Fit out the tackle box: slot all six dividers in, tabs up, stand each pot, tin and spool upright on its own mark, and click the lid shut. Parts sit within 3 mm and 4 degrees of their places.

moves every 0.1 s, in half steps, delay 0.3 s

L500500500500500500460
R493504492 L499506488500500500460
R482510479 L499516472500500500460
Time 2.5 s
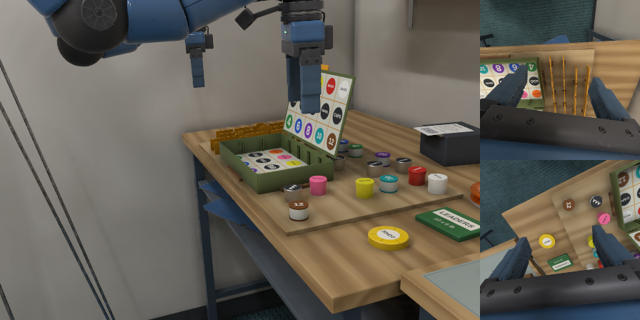C518 R522537436500600500491500600094e453496402 L469542554500600500491500600094e413509502

R467520460501502498500 L499530450
R454530442501506498500 L500542428
R443536432500508500500 L498550413500500500460
R441536428500508500500 L497552408500500500460
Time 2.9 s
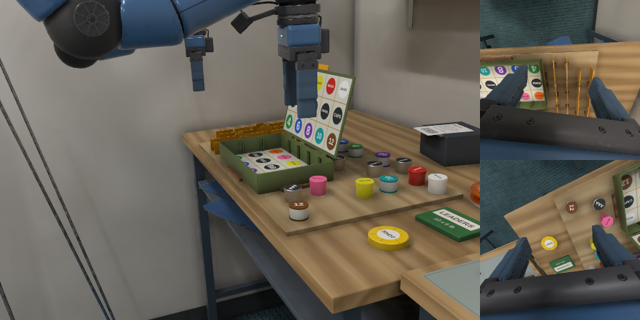C518 R520538433500600500491500600094e451497400 L469545551500600500491500600094e412509501

R439534427500506500500 L499554407498500499460
R437532426499506502500 L500556410498500499469
R438532429499508502500 L499552416
R438534429499508502500 L500546423
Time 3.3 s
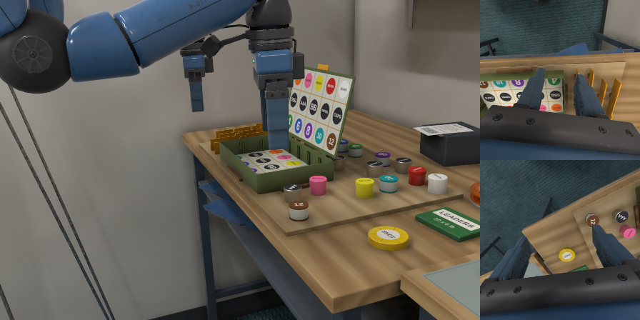C518 R508546418501600501496499600094e437506391 L469556531500600501491499600038e403512491

R438536429498508499500 L501536439
R439536427498508499500 L500526457
R439534427499508502500 L500514475
R439534427499508502500
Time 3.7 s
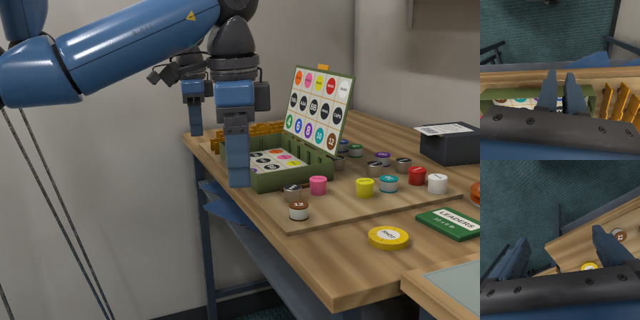C518 R496553404500600501501499600094e420511383 L469566515500600500491500600015e395512486

R438536429500508500500 L500500500
R438536429500508500500
R443532432498506499500
R450528440497506501500
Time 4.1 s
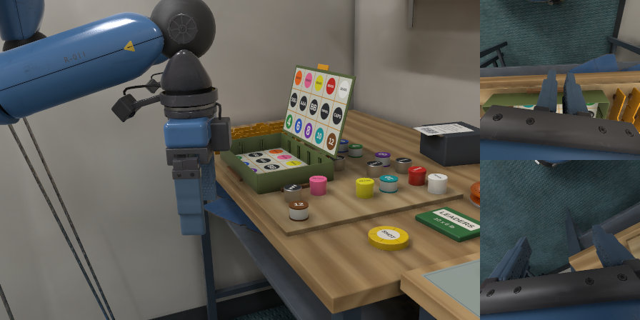C518 R481561386500600500508500600094e404512378 L469570509500600500491500600015e393512485

R462522453
R474516468
R484508483
R495502493
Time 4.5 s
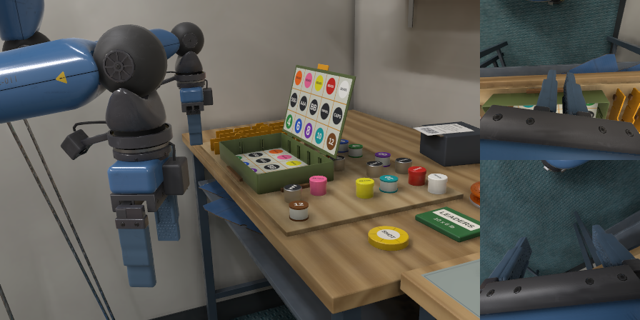C518 R469568372500600500513500599094e390511380 L469570509500600500491500600015e393512485

hold
R500500500
hold
B501501501
B505503502
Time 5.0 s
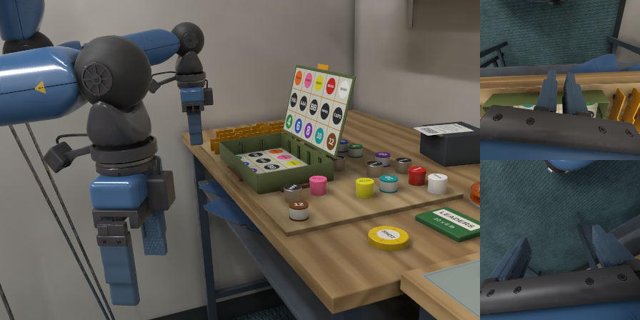C518 R466570368500600500513500599094e387510382 L469570509500600500491500600015e393512485

B510506504
B516509506
B521511509
B525514511
B528516512
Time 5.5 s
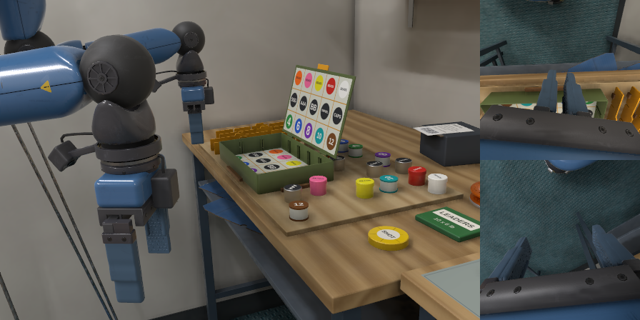C518 R468570370500600500513500599094e390510383 L470569511500600500490500600015e394512487

B532519513
B535520515
B537521516
B538522517
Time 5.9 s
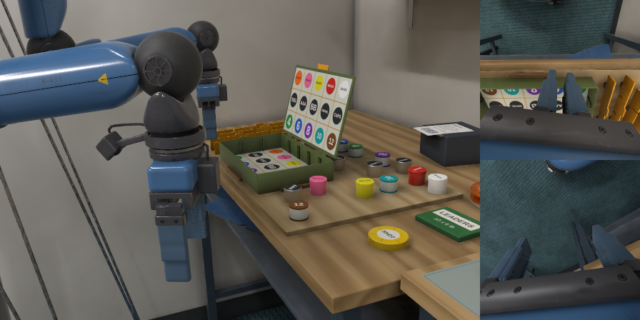C518 R480570380500600500509500600094e401510391 L478570521500600500487500599015e403512494

B540524517
B541524518
B541524518
B540523517
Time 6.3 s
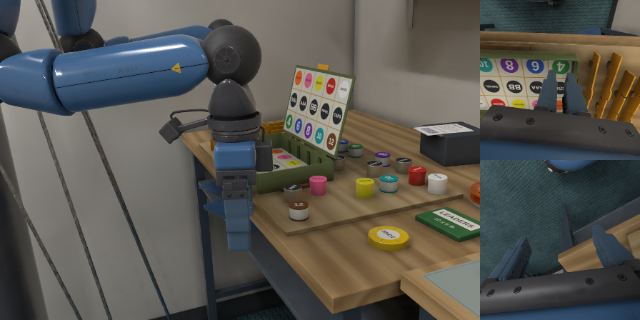C518 R498570396500600500505500600094e418510403 L489570536500600500482500598015e415512506

B539522516
B537521516
B534520515
B531518514
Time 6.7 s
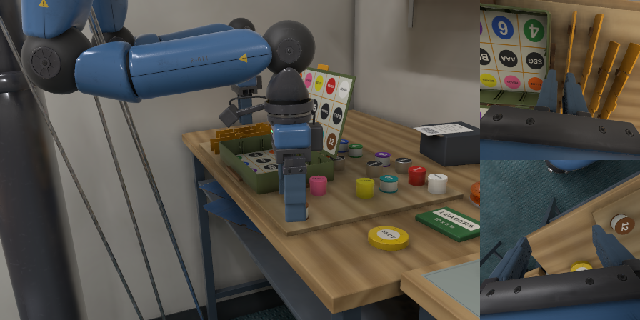C518 R516570415500600500499500600094e437510417 L500570555500600500477500597015e427512520

B528516512
B524514511
B520511508
B515508506
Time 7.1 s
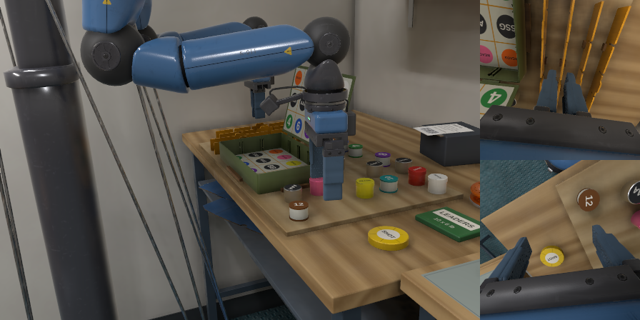C518 R532570431500600500495500600094e452510430 L508570570500600500472500596015e438512532

B510506504
B505503503
hold
hold
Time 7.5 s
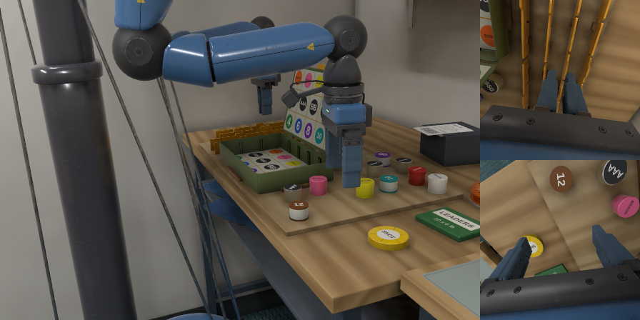C518 R540570442500600499492500600094e460510438 L513570580500600500470500595015e444512540

hold
hold
hold
hold
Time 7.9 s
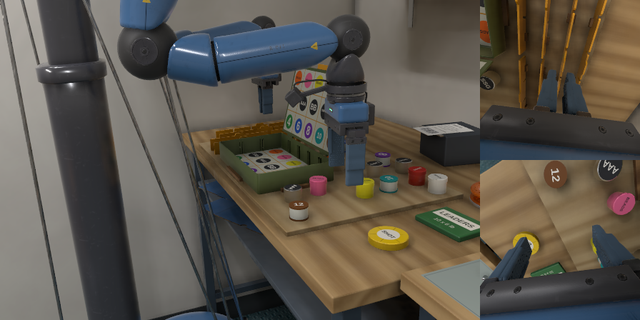C518 R541570443500600500491500600094e461510439 L513570581500600500469500595015e444512541

R500494500 L500494500
R498480499e500482500 L498480499e500482500
R498466499e500464500 L498466499e500464500
R500460500e500456500 L500460500e500456500
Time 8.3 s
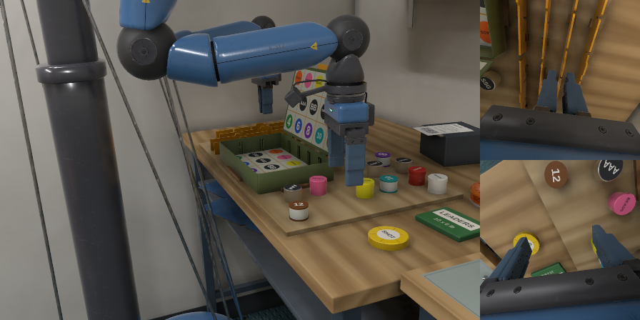C518 R541570443500600500491500600094e461510439 L514570581500600500469500595015e444512541

R500466500e500462500 L500466500e500462500
R500480500e500478500 L500480500e500478500
hold
hold
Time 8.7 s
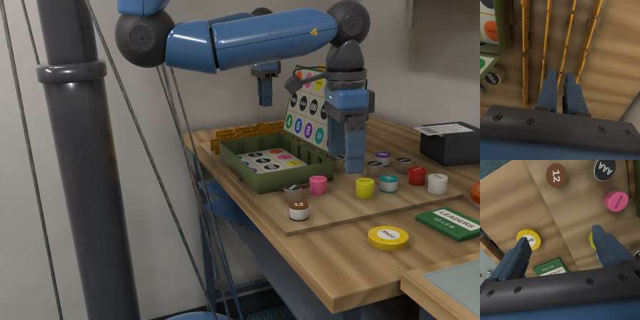C518 R541563443500600500491500600094e461504439 L513563581500600500469500595015e444506541

L499518502
L495540504
L494556503500498500500
L494562503
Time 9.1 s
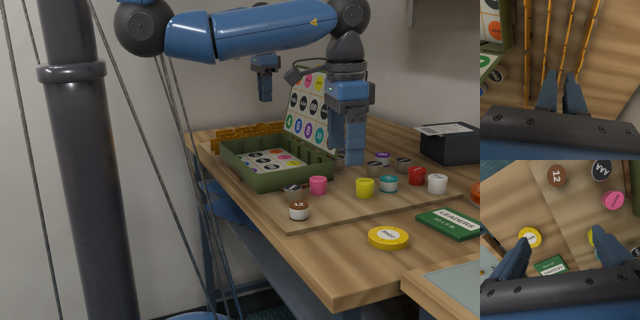C518 R541561443500600500491500600094e461501439 L514561581500600500469500595015e444503541

L496554503
L499538502
L500518500
R500500500
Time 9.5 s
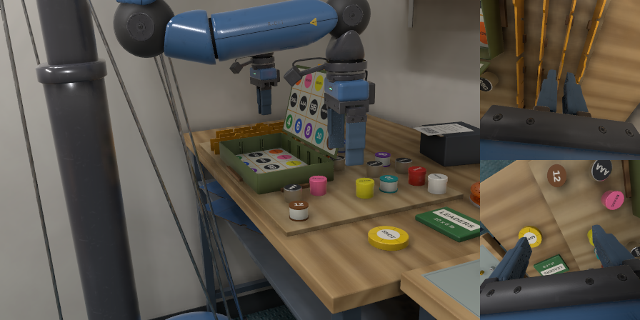C518 R541561443500600500491500600094e461501439 L512572582500600500468500595015e444503541

hold
L498500499
L500502500
L500516500
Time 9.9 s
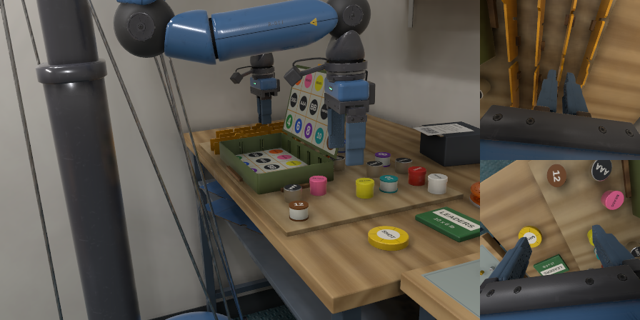C518 R541561443500600500491500600094e461501439 L512577582500600500468500595015e445503542

L500528500
L497530501
L497526501
L498516499
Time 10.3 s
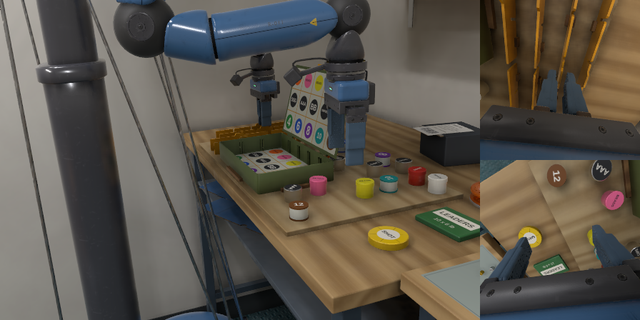C518 R541561443500600500491500600094e461501439 L512580582500600500468500595015e445503542

hold
hold
L500498500500500500486
hold
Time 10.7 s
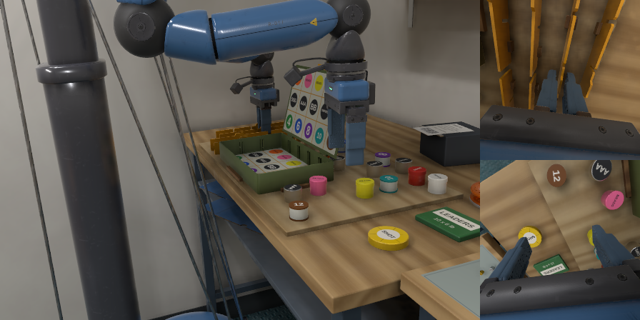C518 R541561443500600500491500600094e461501439 L512585582500600500468500595015e446503542

hold
hold
hold
hold
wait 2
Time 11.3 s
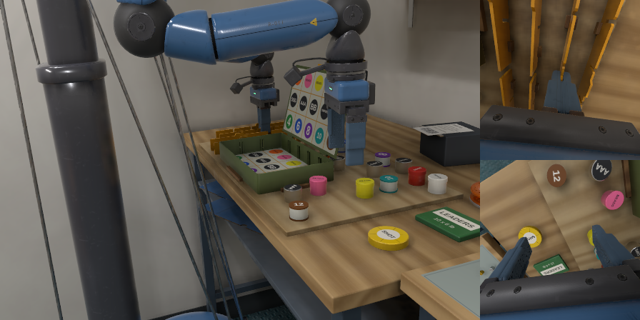C518 R541561443500600500491500600094e461501439 L512585582500600500468500595002e446503542

L500480500
L500458500500498500500
L500446496500496500500
L500442487500492500500
L502444470500482500500
L504450454500470500500
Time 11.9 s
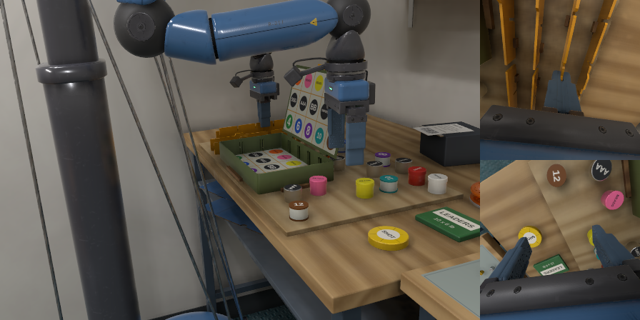C518 R541561443500600500491500600094e461501439 L512579582500600500467500595002e445503542

L506464446501464498500
L508478446502464496500
L508490446503464495500
L509498448504464493500
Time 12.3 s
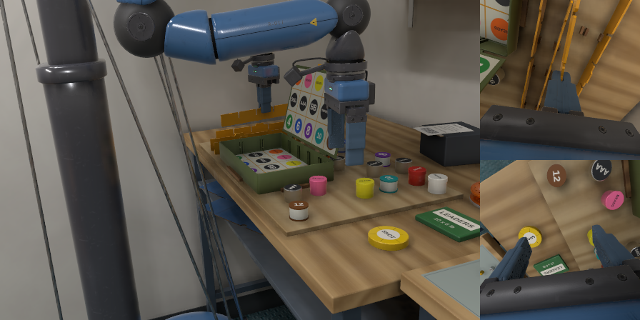C518 R541561443500600500491500600094e461501439 L512568576500600501455500589002e441503540

L509504448503464495500
L508504450503462495500
L507504449504462497500
L505504448501462498500
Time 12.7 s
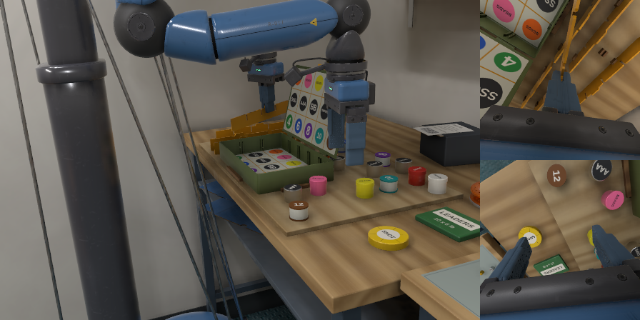C518 R541561443500600500491500600094e461501439 L515565562504600505430499571002e436502539

L503502447501462498500
L502502449500462500500
L503502447497464501500
L504502446496464500500
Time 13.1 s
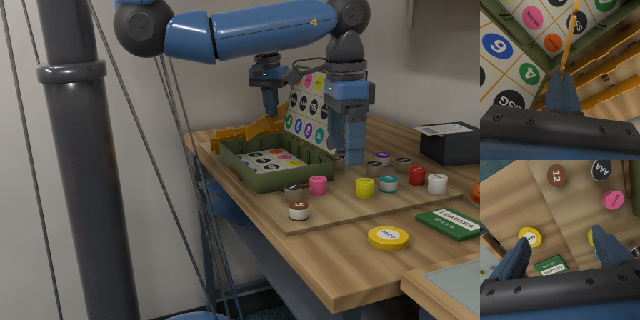C518 R541561443500600500491500600094e461501439 L516566551504600508412500548002e434502542

L506502446496462500500
L506500446496462500500
L505500444496462500500
L506498442496462500500
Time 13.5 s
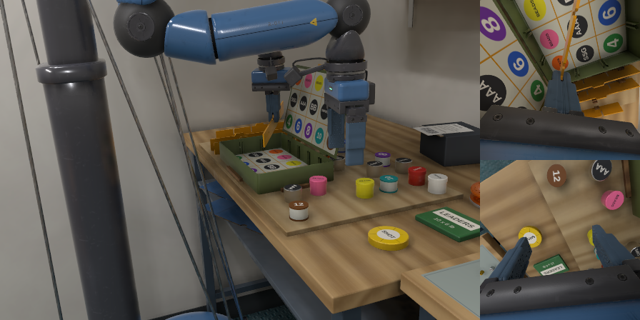C518 R541561443500600500491500600094e461501439 L517567539502600508402500522002e436502544

L508496443493462501500
L507498445493464501500
L504504450494468499500
L502512458495472497500
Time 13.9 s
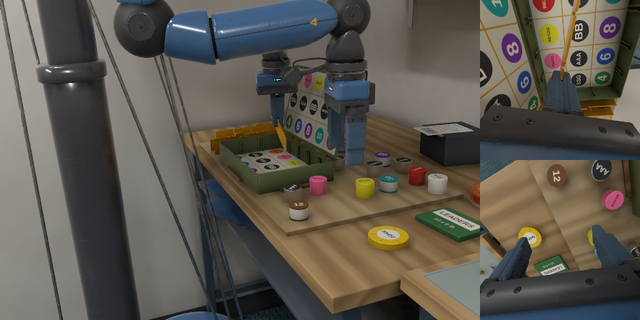C518 R541561443500600500491500600094e461501439 L518567527500600505400500493002e441503544

L502520474496482498500
L501526489
L502516496500498500500
L500504500
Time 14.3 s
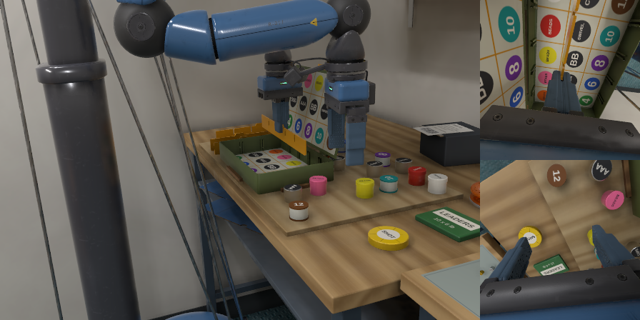C518 R541561443500600500491500600094e461501439 L519568516500600501405500470002e444503544

hold
hold
L499504502
L499506502
L499508502
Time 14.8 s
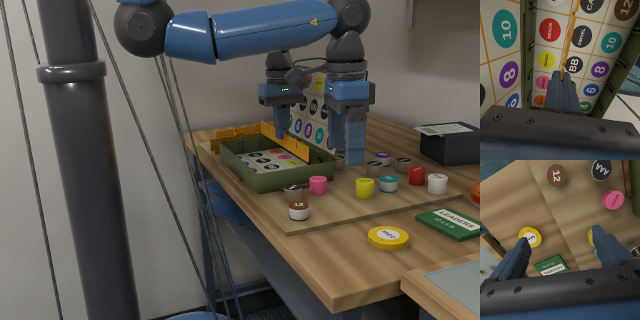C518 R541561443500600500491500600094e461501439 L520571516500600501405500468002e445503543

L500510500
L500512500
L500514500
L500520500
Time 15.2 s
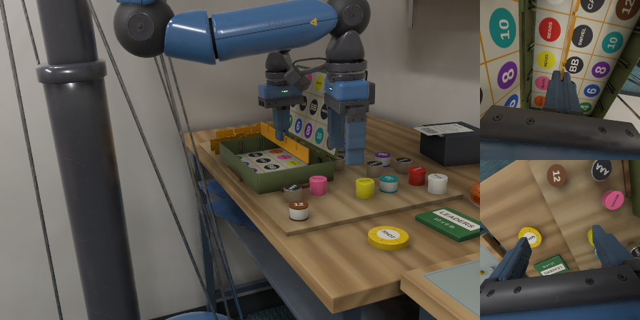C518 R541561443500600500491500600094e461501439 L520572516500600501405500468002e445503543

L497528501
L499528502
L499526502498500499500
L499522502
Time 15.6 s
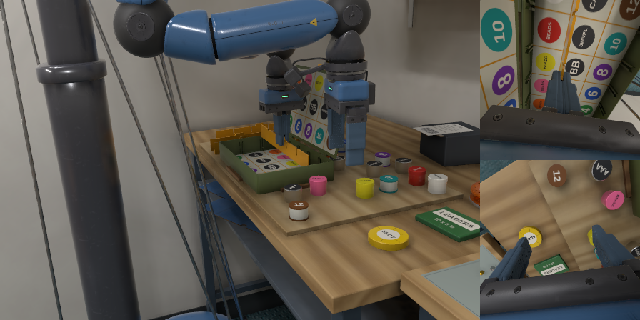C518 R541561443500600500491500600094e461501439 L520576516500600501405500468002e446503543

L499518502
L500512500
L500508500
hold
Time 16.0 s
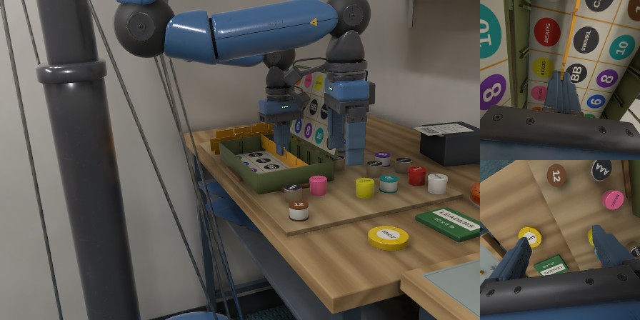C518 R541561443500600500491500600094e461501439 L519582516500600500405500468002e447503543

hold
hold
L499502502504500502512
hold
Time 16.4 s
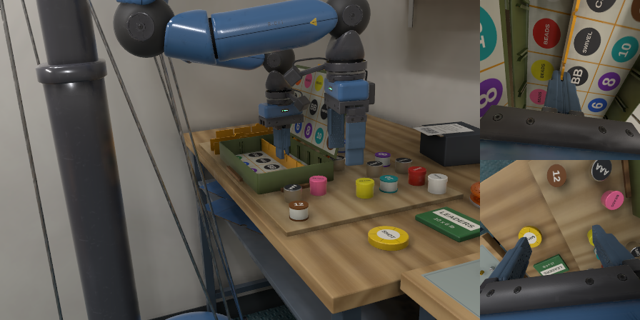C518 R541561443500600500491500600094e461501439 L520584516501600499405500468002e447503543

hold
hold
hold
hold
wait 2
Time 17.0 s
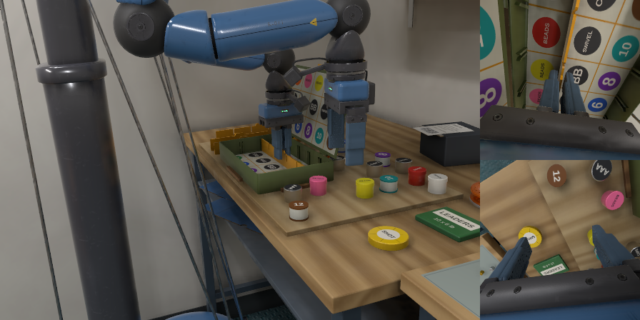C518 R541561443500600500491500600094e461501439 L519584516500600499405500468014e447503543

hold
L500478500
L500458500
L499454506500502500500
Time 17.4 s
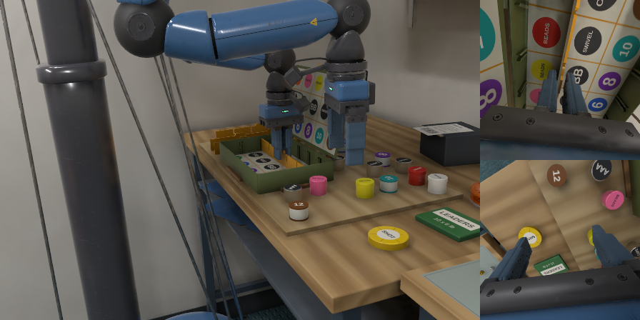C518 R541561443500600500491500600094e461501439 L519584516500600500405500468014e447503543

L497456514500508500500
L493468530500518500500
L490480545500528500500
L489490555500534500500
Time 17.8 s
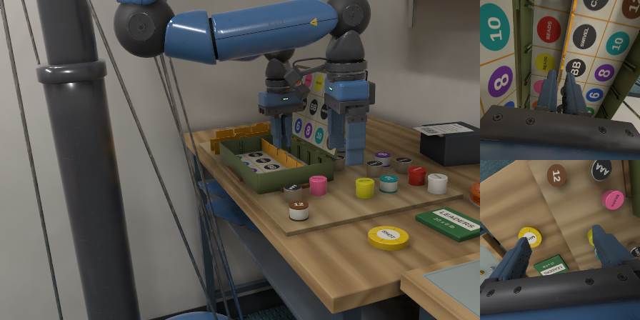C518 R541561443500600500491500600094e461501439 L519576517500600500405500469014e445503543

L486498561502538501500
L488500561502538501500
L486498561500538500500
L486498561500538500500
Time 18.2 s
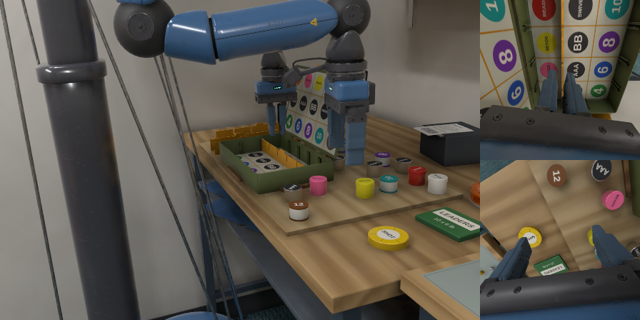C518 R541561443500600500491500600094e461501439 L517572527500600500400500491014e440503544

L486498561502538501500
L488498561502538501500
L490498562500538500500
L490498562500538500500
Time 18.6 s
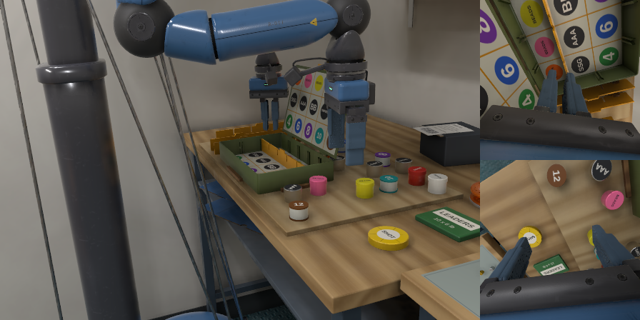C518 R541561443500600500491500600094e461501439 L514571539500600500401500517014e435502543

L490500562502538501500
L490502562503538499500
L491502561501538498500
L491500561500538500500
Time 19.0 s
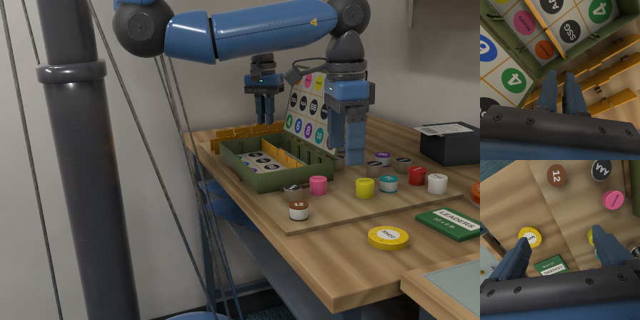C518 R541561443500600500491500600094e461501439 L511571555500600499412500547014e434502540

L491500563502538501500
L493500564502538501500
L498500564502536501500
L499502565502538501500
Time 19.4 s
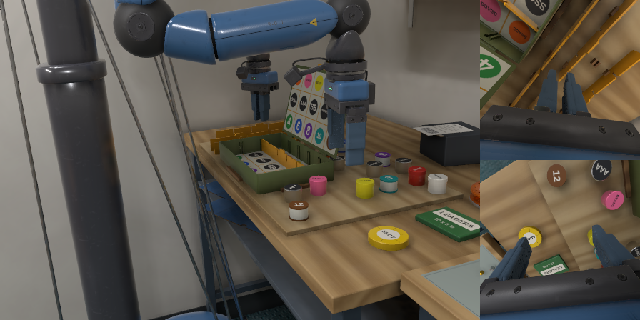C518 R541561443500600500491500600094e461501439 L509571568500600499429501570014e435502538

L500502564500538500500
L500508556500532500500
L502518548502526501500
L502524530502518501500
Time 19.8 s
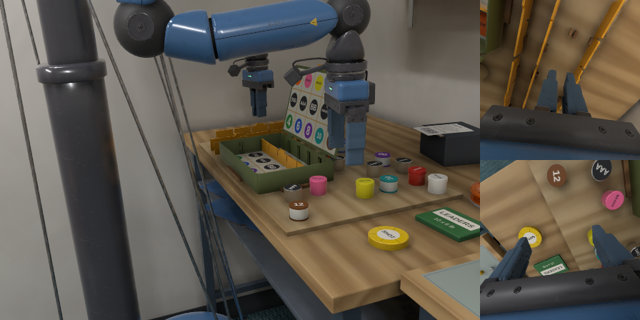C518 R541561443500600500491500600094e461501439 L508572583500600500452500588014e441503539

L501526512
L501516503501502498500
hold
hold
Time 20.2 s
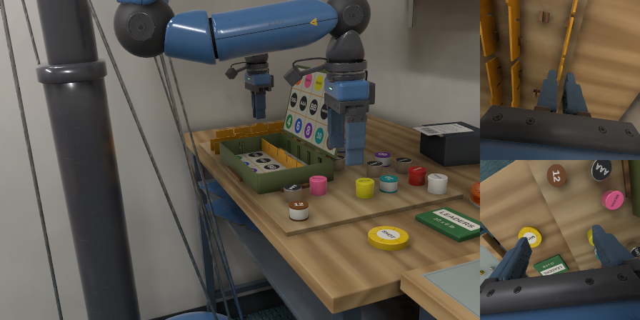C518 R541561443500600500491500600094e461501439 L509576591500600500467500595014e447503543

hold
L500516500
L500530500
L500532500
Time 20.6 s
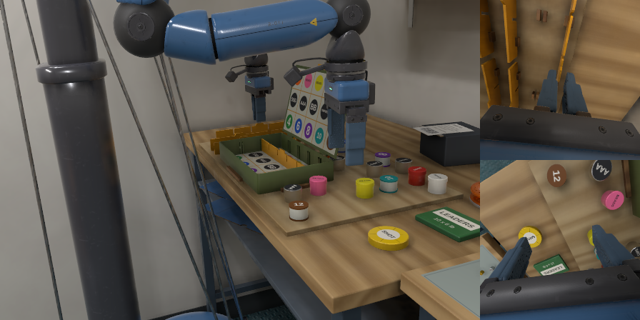C518 R541561443500600500491500600094e461501439 L509577592500600500468500595014e447503543

L498526499
L499514497
hold
hold
